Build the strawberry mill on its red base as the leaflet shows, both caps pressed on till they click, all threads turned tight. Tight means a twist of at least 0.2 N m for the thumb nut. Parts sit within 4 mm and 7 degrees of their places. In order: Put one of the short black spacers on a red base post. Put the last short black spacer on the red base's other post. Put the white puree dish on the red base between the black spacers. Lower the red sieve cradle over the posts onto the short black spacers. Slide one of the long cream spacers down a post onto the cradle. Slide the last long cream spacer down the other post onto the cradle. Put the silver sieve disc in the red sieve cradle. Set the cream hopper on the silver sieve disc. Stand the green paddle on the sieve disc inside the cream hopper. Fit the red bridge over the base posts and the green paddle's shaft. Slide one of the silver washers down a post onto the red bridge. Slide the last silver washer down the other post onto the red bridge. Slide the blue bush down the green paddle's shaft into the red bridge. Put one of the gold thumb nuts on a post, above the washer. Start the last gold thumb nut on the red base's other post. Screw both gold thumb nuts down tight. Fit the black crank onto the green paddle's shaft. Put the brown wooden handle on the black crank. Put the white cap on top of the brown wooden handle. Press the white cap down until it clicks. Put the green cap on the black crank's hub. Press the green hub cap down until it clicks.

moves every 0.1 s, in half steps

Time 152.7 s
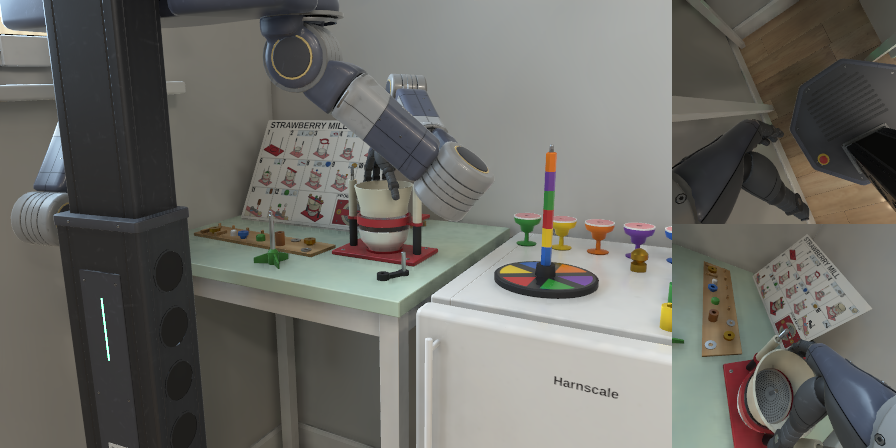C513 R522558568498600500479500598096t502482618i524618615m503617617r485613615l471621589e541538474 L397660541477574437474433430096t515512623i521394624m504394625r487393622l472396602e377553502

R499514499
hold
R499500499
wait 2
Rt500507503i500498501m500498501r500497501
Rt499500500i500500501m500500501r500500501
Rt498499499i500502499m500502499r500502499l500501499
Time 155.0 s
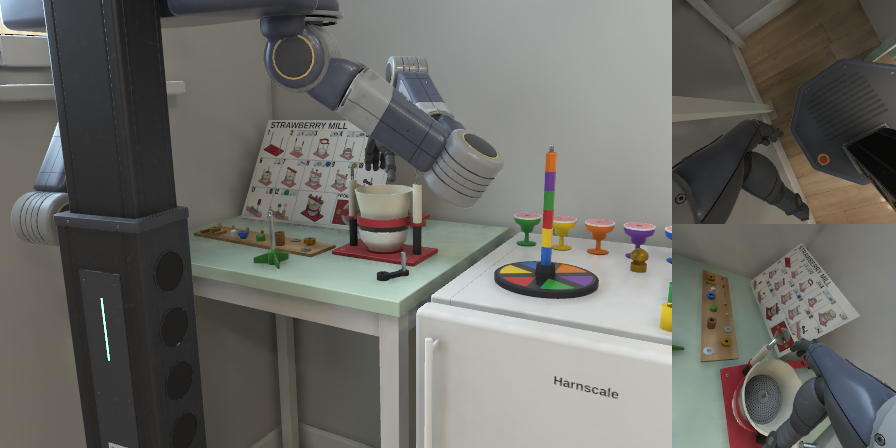C513 R522550568498600500479499598096t515469611i521624612m504625613r487625610l470621588e546533476 L397660541477574437474433430096t515512623i521394624m504394625r487393622l472396602e377553502

Rt503510507i496489509m500444497r500459506l502478515
Rt501514509i495484510m501429476r501423483l505442514
Rt501514508i497486507m502443463r502429459l508424485
Rt501510505i498491504r500461454l506444458
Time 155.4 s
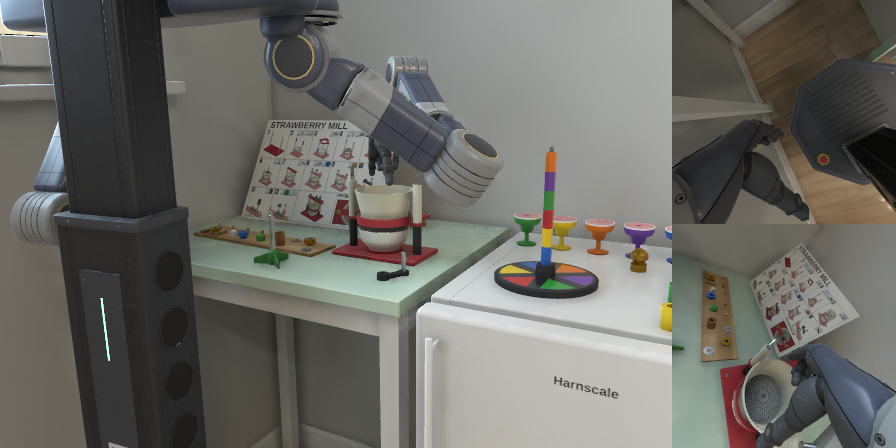C513 R522550568498600500479499598090t516480620i517612621m505559601r490562606l474578605e546533476 L397660541477574437474433430096t515512623i521394624m504394625r487393622l472396602e377553502

Rt499505502m501492486r500491474l503477460
Rm501498493r501499490l501497483
Rm501498494r501499496
R496482499500496500500t499508502i500492502m500499496l501501497
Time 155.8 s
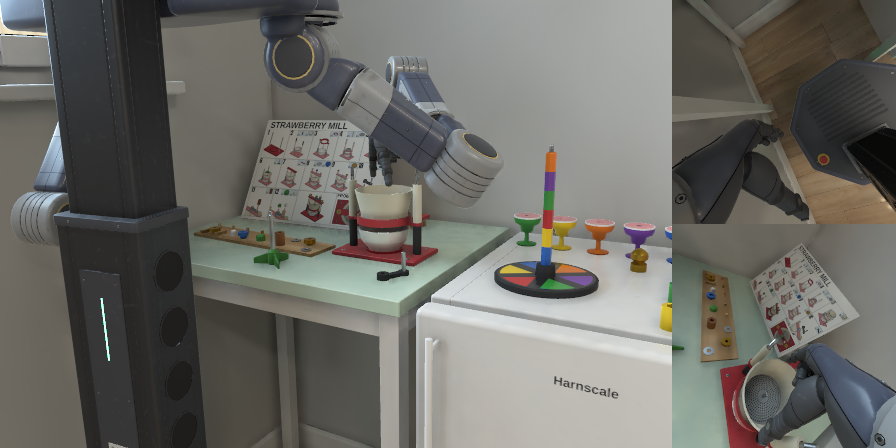C513 R522550568498600500479499598073t516487623i515606624m506544576r490540568l479538563e546533476 L397660541477574437474433430096t515512623i521394624m504394625r487393622l472396602e377553502

R493456499500486500500t500512502i500489502
R482446496500476500500t500511501i500486501r500500499
R465454493501470501500t500510498i500488494l500500499
R451468490503468500500t500509493i500489489e515480521
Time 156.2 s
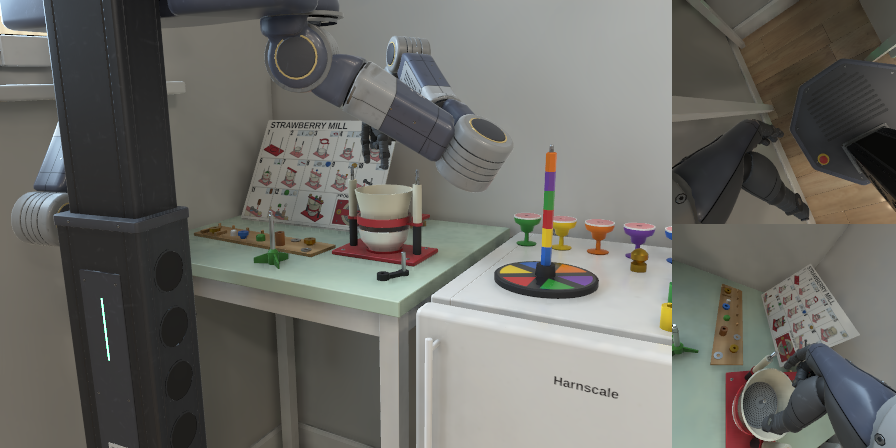C513 R518540568497600500464499593050t516501624i515589624m506544575r490540566l479539560e551528481 L397660541476574437474433430096t515512623i521394624m504394625r487393622l472396602e377553502

R442482490503466500500t500511487i501489483e511488520
R435494488501464501500t501511485i501490488
R432502488501466501500t501512488i501490493
R429510488501466501500t501513494i501490499
